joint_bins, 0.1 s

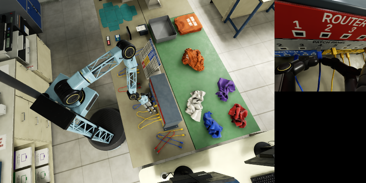R joints 21 82 -21 117 14 -52 111, 443 -473 118, 30 -64 -71, -80 -57 18, 6, tips 0 -17 159, 30 127 155, 0 12 162, -30 121 161. Torso joints 865. Camera -26 -639 1659, 30 22 -93, 48 -88 -5

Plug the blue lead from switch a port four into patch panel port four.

128 128 128 127 128 129 128 0 128 128 128 128 128 128 128 128 128 128 128 128 128
